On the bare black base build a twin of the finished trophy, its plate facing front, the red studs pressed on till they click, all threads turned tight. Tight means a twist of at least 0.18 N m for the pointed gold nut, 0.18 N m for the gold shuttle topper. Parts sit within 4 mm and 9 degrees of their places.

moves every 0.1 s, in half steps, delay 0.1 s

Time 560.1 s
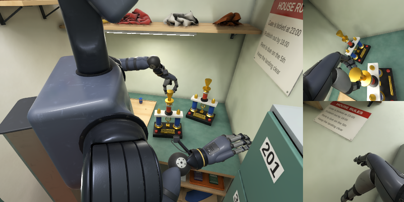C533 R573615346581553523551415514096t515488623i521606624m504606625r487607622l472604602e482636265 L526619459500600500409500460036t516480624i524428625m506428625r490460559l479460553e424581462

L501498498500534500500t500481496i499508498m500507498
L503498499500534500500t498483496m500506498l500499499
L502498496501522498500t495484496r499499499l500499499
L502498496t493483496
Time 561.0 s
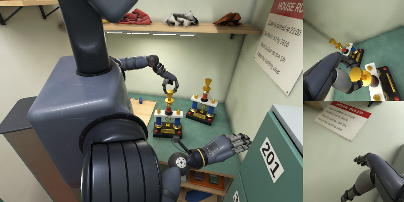C533 R573615346581553523551415514096t515488623i521606624m504606625r487607622l472604602e482636265 L526619459501600500402501480036t520480624i524428625m506429625r490457556l478458551e423581461

L502498496500518500500
L502498496500518500500t489479495i499510498m501507498
Lt489480495
Lt489480495i500509498
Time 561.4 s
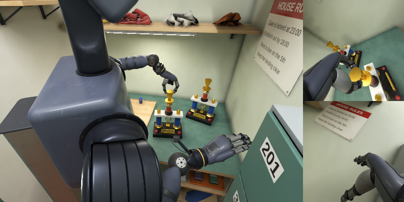C533 R573615346581553523551415514096t515488623i521606624m504606625r487607622l472604602e482636265 L526619459501600500400501490036t519480625i524428625m506429625r490457556l478458551e423581461

Lt489481495m501506498
hold
L501498498500504500500
L501498498500510500500t490482495i499508498
L502498501500518500500
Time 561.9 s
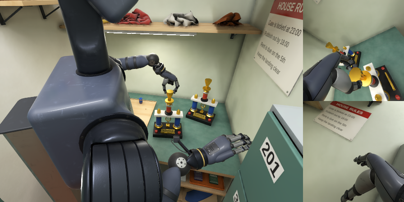C533 R573615346581553523551415514096t515488623i521606624m504606625r487607622l472604602e482636265 L526619459501600500400501492036t519480625i525428625m506429625r490457556l478458551e423581461

L502498501500520500500i499507499e502486505
L500498500500518500500t489481495i499508499m501507498
L502498501500512500500
L501500503
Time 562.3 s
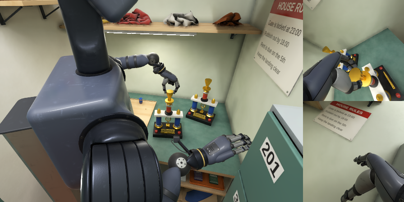C533 R573615346581553523551415514096t515488623i521606624m504606625r487607622l472604602e482635265 L526618458501600500400501503036t519480625i524429625m506428625r490457556l478458551e423579462

hold
hold
Lt494491498i500503499m501504499
Lt501500500i500501500m500501500
Lt500501500i500499500m500499500
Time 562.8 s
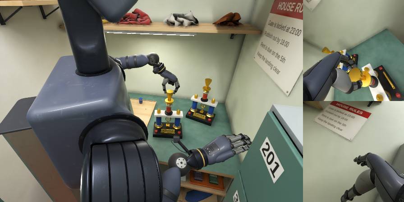C533 R573615346581553523551415514096t515488623i521606624m504606625r487607622l472604602e482635265 L526618458501600500400501503037t519480625i524429625m506428625r490457556l478458551e423579462

Lt499502500i500497500m500497500
Lt498503500i500496500m500496500
Lt498503500i500496500m500496500
hold
